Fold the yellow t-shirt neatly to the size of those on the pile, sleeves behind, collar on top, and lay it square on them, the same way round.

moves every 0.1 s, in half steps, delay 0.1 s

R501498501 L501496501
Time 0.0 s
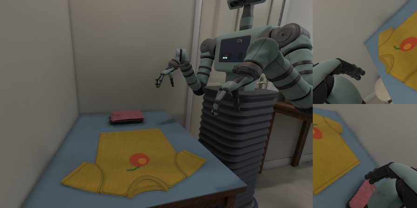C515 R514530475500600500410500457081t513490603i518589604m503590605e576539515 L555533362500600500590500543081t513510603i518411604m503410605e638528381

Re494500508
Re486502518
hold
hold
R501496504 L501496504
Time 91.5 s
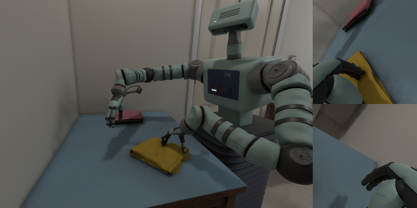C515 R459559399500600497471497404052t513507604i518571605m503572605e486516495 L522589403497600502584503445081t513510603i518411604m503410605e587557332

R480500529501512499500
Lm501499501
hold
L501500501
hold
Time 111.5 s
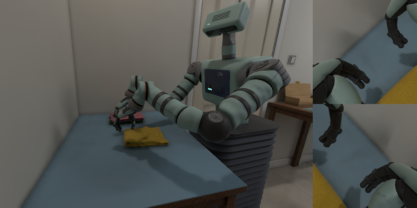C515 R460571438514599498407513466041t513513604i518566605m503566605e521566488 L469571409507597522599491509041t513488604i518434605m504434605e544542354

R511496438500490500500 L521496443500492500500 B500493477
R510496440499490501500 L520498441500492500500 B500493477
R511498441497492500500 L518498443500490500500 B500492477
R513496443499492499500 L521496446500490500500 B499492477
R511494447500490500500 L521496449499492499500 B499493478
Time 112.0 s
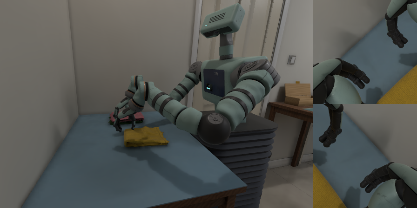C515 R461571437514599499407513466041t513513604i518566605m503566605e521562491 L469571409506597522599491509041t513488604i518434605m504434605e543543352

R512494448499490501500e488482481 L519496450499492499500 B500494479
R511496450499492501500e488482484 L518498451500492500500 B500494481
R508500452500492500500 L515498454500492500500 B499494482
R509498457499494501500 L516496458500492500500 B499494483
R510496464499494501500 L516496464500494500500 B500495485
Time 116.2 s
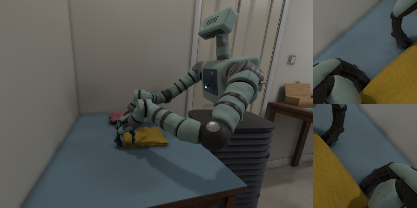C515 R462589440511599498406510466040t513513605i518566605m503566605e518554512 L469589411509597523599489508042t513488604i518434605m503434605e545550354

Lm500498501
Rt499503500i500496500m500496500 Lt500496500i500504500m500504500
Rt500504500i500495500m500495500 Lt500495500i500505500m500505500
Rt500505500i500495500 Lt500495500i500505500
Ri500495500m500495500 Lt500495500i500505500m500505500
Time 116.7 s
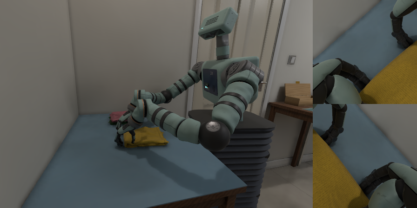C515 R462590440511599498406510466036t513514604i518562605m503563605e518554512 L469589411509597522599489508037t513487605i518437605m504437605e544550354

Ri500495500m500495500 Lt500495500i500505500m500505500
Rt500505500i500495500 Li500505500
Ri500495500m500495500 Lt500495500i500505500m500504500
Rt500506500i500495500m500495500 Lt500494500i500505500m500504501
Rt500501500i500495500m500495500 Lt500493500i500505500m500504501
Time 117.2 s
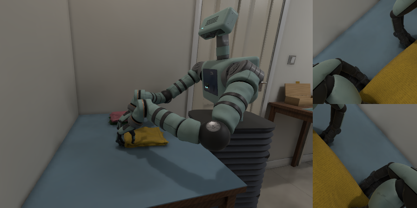C515 R462589440511599498406510466028t513515605i518555605m503556605e518554512 L469590410510597522599488508029t513485605i518444605m504443605e544550354

Ri500495500m500495500 Lt500498499i500506500m500505500
Ri500494500m500495500 Li500506500m500506500
Ri500494500m500495500 Li500506500m500506500
Ri500494500m500495500 Li500507500m500505500
Ri500493500m500495500 Lt499498500i500507500m500505500
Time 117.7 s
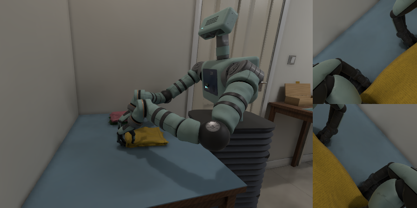C515 R462589440512599498406510466022t513514605i518548606m503548605e518554512 L469590410510597522599488508022t513486604i518452606m504452606e544550354

Ri500493499m500495500 Li499508499m500506500
Ri500492498m500495500 Li499508498m500506500
Ri500493498m500494500 Lm500506499
Rm500494499 Lm500506499
Rt500513498i499494498m500497498 Lt500486498i499506497m500503498
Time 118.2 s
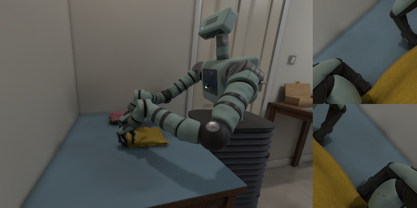C515 R462589440511599498406510466015t513514605i518541605m503542606e518554512 L469590411510597523599488508014t513486605i518460605m504459605e544550354

Rt501528493i498486493m501493495 Lt501473494i498514493m500506496
Rt503539486i497480488m501490493 Lt503462486i497521487m501509493
Rt504537485i497479488m501490494 Lt503464486
Rt504535485m500490494 Lt503465485m501510494
Ri497479487m501490495 Lm502510495
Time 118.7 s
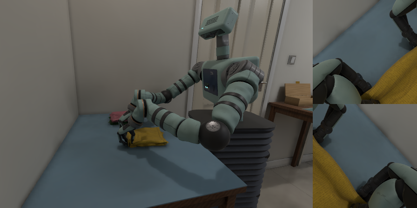C515 R462589440511599498406510466004t513521604i517538604m504539604e518554512 L469590411510597523599488508004t514479604i517463604m503462604e544550354

Rt504536484m501488494 Li496520487m502511495
Lt503465485m501512494
Rt504537484
Lt503463484
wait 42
R501500501 L500498500
R501494501499500501500e494492508 L500492500500500503500
R500490503e492490510 L500486500
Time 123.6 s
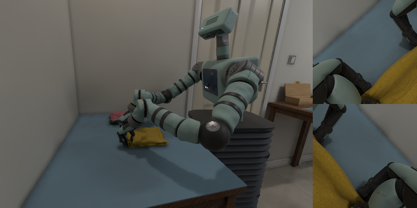C515 R462589440511599498406510466004t514522604i518538604m504538605e518554512 L469589411510597522599488508004t514479604i518462604m504462605e544550354

R500482503500500503500e494492505 L501482501498500504500i496521487
R501474501498500504500 L501476501
R501470501498500504500 L503470500498500504500
R499466501498500504500 L500466500498500504500
R497464503498500504500 L499462501500500506500
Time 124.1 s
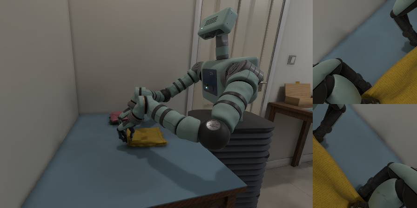C515 R462584440508600497406507466003t514522604i518538604m504538605e516552514 L469584410506597521599492508004t514478604i518462604m504462605e544547353

R497462503500500506500 L499460501498500507500
R497458500500500506500 L499458501497500506500
R496454501498500504500t504537484 L499454501497500506500
R494452503497500506500 L497452503498500507500
R496452504498500507500t504537483 L497450503498500507500
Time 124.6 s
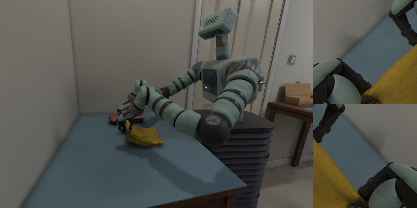C515 R460574440504600496406503466003t514522604i518538604m504538605e514549514 L467574410501598520600497509004t514478604i518462604m504462605e542544351

R494450505498500507500 L496450504498500507500
R491448505498500507500 L494448505498500507500
R493448507498500507500 L494448505498500507500
R491446508 L494446508497500508500
R490448509498500504500 L494446508497500508500
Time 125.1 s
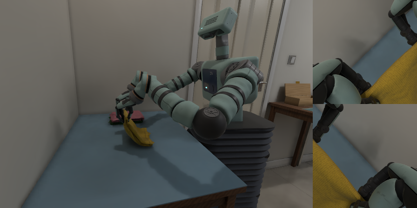C515 R457560441498600494406496466003t514523605i518539604m504539606e511545514 L465561411495598518600504509004t514478604i518462604m504461605e539538351

R491448511498500507500 L492448510498500507500
R491448514498500507500 L492448512498500507500
R489450515498500507500 L491450514498500507500
R489452515498500507500 L491452514498500507500
R491454517497500506500 L491454517498500507500
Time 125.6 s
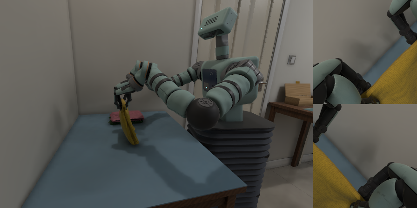C515 R454547443492599493406490466003t514523605i518539604m504539606e508539515 L462547413488598516599511509004t514478604i518462604m504461606e534532352

R491456517498500504500 L491456517498500507500
R491460517500500506500 L491460517498500507500
R492462518500500506500e492478512 L492462518498500507500
R494466517498500504500e492480512 L494466517
R495470515498500504500 L494468514498500504500
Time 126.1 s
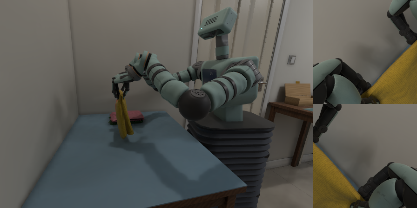C515 R450536448488599491407485466003t514523605i518539604m504539606e506534517 L459536418482597515598517508004t514478604i518461604m504461606e528527356

R494474514 L495474513498500504500
R494478511499500501500 L497478511m501513492
R498484510499500501500 L497482508500500503500
R500486508500500503500 L498486507
hold
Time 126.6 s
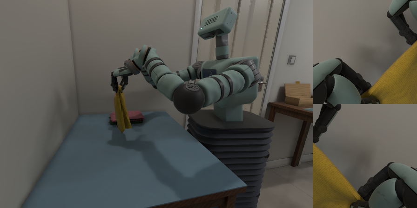C515 R448530451486598490407483466003t514523605i518539604m504539606e505531519 L457530421479597514598520508004t514478604i518461604m504461606e525523359

L503494503
hold
hold
hold
hold
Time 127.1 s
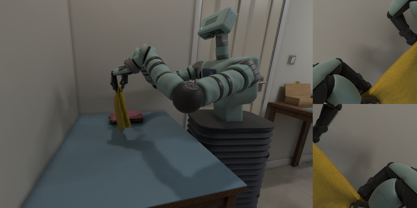C515 R448529451485598490407482466003t514523605i518539604m504539606e505530519 L456529421479597514598520508004t514478604i518461604m504461606e525523360

R503496503
L503496503
R503496503
hold
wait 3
Re506516483
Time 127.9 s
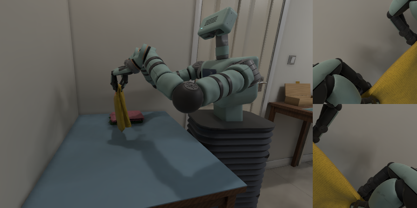C515 R448529451485598490407483466003t514523605i518539604m504539606e505530519 L456529421479597514598520508004t514478604i518461604m504461606e525523360

Re516538458
Re524548440
Re527544432
Re531536431
Re530524438
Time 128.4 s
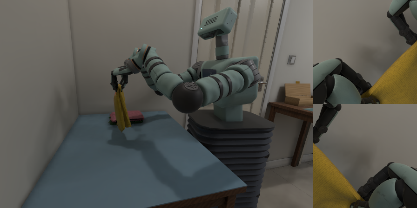C515 R448529451485598490407483466003t514523605i518539604m504539606e509540507 L456529421479597514598520508004t514478604i518461604m504461606e524523360

hold
hold
hold
hold
R501496504 L501496504
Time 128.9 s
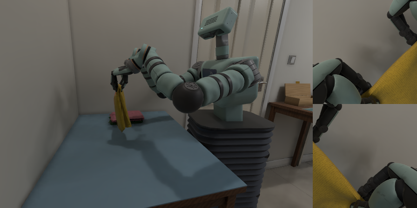C515 R448529451485598490407483466003t514523605i518539604m504539606e513543499 L456529421479597514598520508004t514478604i518461604m504461606e525523360

R501496507 L500496506499500501500
R498496510499500501500e492498521 L497496508
R494496514e489496529 L495496513500500503500
R491496517500500503500e489494529 L491498517
R491496519498500504500e489494532 L489498518500500503500
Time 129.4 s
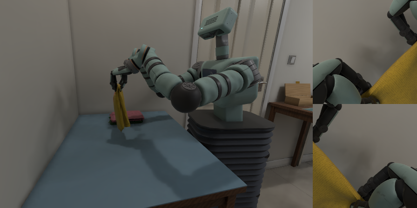C515 R447529453484598490408482467003t514523605i518539604m504539606e512542502 L455529423478597513597521508004t514477604i518461604m504461606e523523361

R486498523498500504500e488492541 L488496522498500504500
R485498525498500504500e488490543 L485494525498500504500
R483496529498500504500e491492538 L482496527500500506500
R480496532498500504500 L482498530498500507500
R479496533497500506500 L480496532498500507500
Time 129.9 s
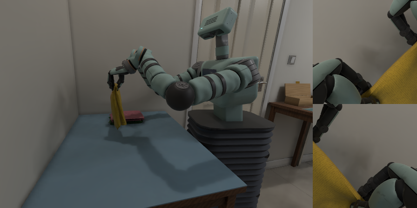C515 R442529460480597489408478467003t514523605i518539604m503539606e509541512 L450529430474596513597525508004t514477604i518461604m504461606e520523367

R477498534498500507500 L477496534498500507500
R474498537500500506500 L476496536498500507500
R473498538498500507500 L474496537498500507500
R474496540498500507500 L473496538498500507500
R474498540498500507500 L474498540498500507500
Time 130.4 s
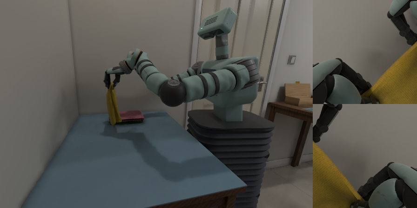C515 R434529469475596487410472467003t514523605i518539605m503539606e509540519 L442529439469594511595530508004t514477604i518461605m504461606e516523377

R471498540498500507500 L474496540498500507500
R471496540498500507500 L473498538498500507500t503465484
R474496540498500507500 L473498538500500508500
R474498540498500507500 L473498538500502508500
R474498537498500507500 L474498537498502507500
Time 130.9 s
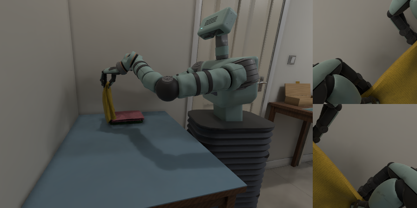C515 R425529480469594486412467467003t514523604i518539605m503539606e509540526 L433530450463593509593536507004t514477604i518461605m504461606e512521388

R474498537498502507500 L474498534498500507500
R474498534498500507500 L474496534498500507500
R476498533498500507500 L476498533498500507500
R480498532 L479498530500500506500
R480498529498500504500 L482498527500500506500i496523486
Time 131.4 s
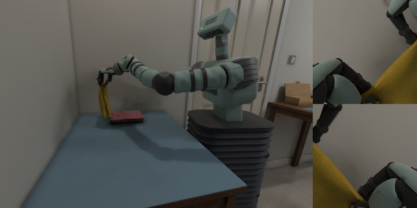C515 R417530490464592485414461468003t514524604i518539605m503539606e509538531 L425530460459591507591541506004t514477604i518460605m504461606e510518400

R482498525498500507500 L483498523500500506500
R485498522 L485498522500500506500
R488498519498500504500i496477486 L488496519500500506500
R489498518498500504500 L489498515
R491498514 L492498512500500503500
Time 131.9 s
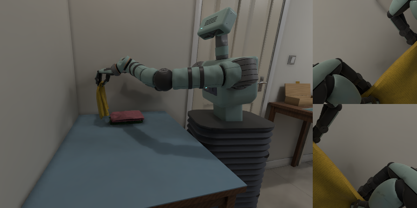C515 R411530497461590483415457469003t514524604i518540605m503539606e509537534 L420530467455589507589545506004t514477604i518460605m504461606e510515410

R495496510500500503500 L495496510500500503500
R497494506 L498496504500500503500
R500496503 L501496501
L501496499
hold
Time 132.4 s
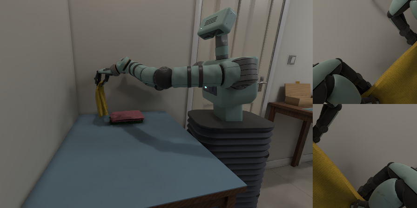C515 R409531500460590483416456469003t514524604i518539605m503540606e508536535 L418531470454588506589546505004t514477604i518460605m504461606e511514414

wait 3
R503494497 L506496495
R503494494
hold
L504496496
hold
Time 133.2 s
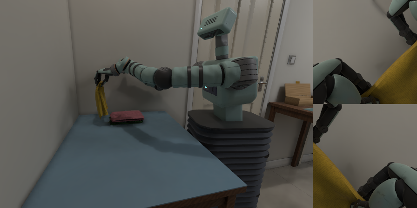C515 R409530499460590483416456469003t514524604i518539605m503540606e508536534 L418530469454588506589546506004t514477604i518460605m504461606e510514414

hold
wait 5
Re498506477
Re499514457
Re498514450
Re499508457
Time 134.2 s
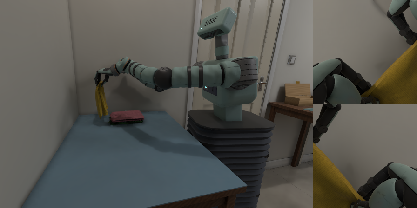C515 R409530499459590482416456469003t514524604i518539605m503540606e508538530 L418530469454588506589546506004t514477604i518460605m504461606e510514414

hold
hold
hold
R504502499 L504502496
R504508496 L504508496
R504512496 L504512496
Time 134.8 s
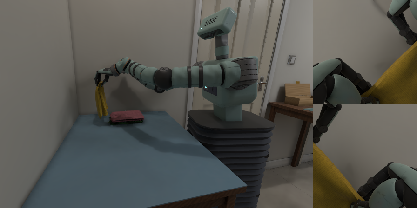C515 R410531499459590483416456469003t514524604i518539605m503540606e509540525 L418531469454588506589546506004t514477604i518460605m504461606e510515413

R504514499 L506516497
R506518500 L506518497
R508520500 L507520499
R513520502 L514522501
R518522502 L520522501e502514493
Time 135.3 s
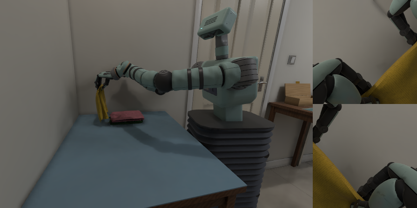C515 R410536499459590483416456469003t514524604i518539605m503540606e510543525 L418536469454588506589546506004t514477604i518460605m504461606e511518413

R525518504 L524518503e502514490
R529514506 L529512506e502518490
R534510507 L536510507e503520489
R538506509 L539508507
R541506509 L541506509
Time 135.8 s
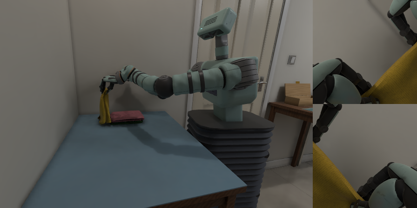C515 R417542501459590483416456469003t514524604i518539605m503540606e515551527 L425542471453588506588546506004t514477604i518460605m504461606e511523409

R541506509 L541506509500500503500
R538504509500500503500 L539506507
R538504509e525526501 L536506507
R536506507499500501500 L536506507499500501500
R534508507499500501500 L536508507
